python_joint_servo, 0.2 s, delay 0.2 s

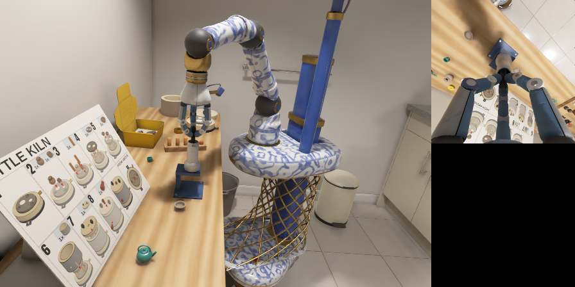R joints -20 28 18 74 -9 79 -38, 493 270 1055, 1 0 -100, 24 97 0, 7, tips 0 -11 146, 10 6 146, -10 6 146. Torso joints 485. Base. Camera 759 1017 1368, -38 -83 -40, -92 38 8
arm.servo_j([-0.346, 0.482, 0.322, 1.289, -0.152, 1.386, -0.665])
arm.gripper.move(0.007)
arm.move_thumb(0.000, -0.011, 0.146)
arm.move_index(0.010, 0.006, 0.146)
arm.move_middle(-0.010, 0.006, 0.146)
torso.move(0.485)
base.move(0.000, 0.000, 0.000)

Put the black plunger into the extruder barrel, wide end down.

arm.servo_j([-0.346, 0.483, 0.322, 1.286, -0.152, 1.389, -0.666])
arm.gripper.move(0.014)
arm.move_thumb(0.000, -0.016, 0.146)
arm.move_index(0.014, 0.008, 0.146)
arm.move_middle(-0.013, 0.008, 0.146)
